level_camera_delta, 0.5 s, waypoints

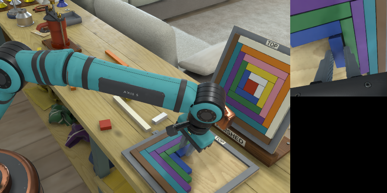R 120 682 642, -16 97 21, -57 -26 78, 20. Base. Camera 719, -1 60 80, 100 1 0

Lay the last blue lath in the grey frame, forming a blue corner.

R497504500499500499480 B500500500
